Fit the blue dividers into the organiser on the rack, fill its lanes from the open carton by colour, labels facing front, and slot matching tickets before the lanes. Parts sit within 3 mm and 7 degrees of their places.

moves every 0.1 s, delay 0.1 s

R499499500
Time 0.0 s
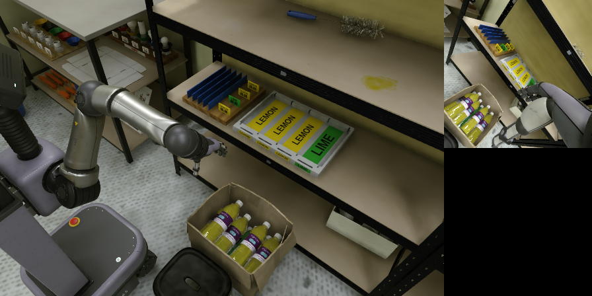C549 R490672386500600500560500580081t513490603i518589604m503590605r489590602e418632407

R499500501
R500501503501500500500
R502504508503500501500
R504507515506500502500
R505511522509500504500
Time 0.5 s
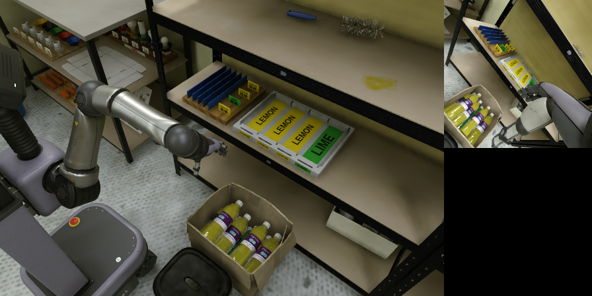C549 R490673388499600503560498580081t513490603i518589604m503590605r489590602e418632407

R506515529512500506500e505500497
R506517535515500507500e505500496
R505520542517501509500e506500495
R504521549520501511500e507502496
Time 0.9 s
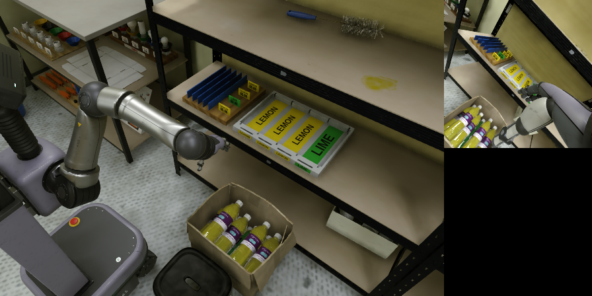C549 R492678398492598517560491579081t513490603i518589604m503590605r489590602e420632406

R502522557522502514500e509503497
R499522563525502517500e510503497
R494521569527503520500e510503496
R489518573529503523500e511503496
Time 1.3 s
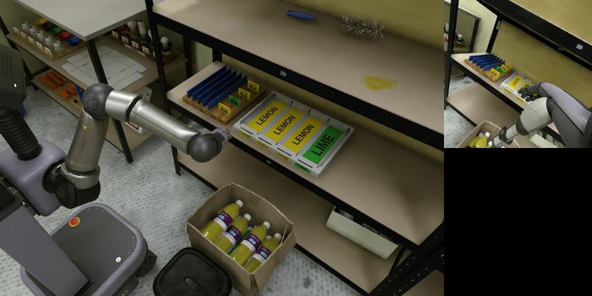C549 R492685419476587542564482575081t513490603i518589604m503590605r489590602e423633405

R484514576530503527500e510503496
R479510579531503531500e511504495
R474505580531503535500e511504495
R468499580531503539500e511504495
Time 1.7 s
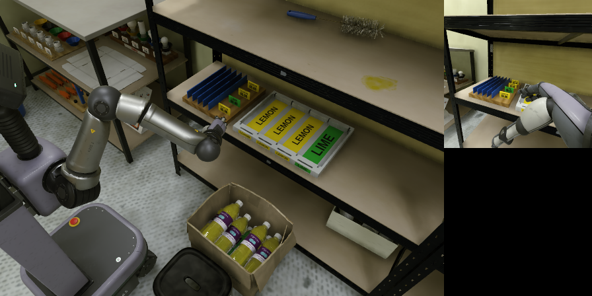C549 R486689444454557568573480566081t513490603i518589604m503590605r489590602e426634404

R462492578531502542500e510504495
R457485575531500546500e510504495
R454479571529499550500e510503494
R451472566528497554500e510503494
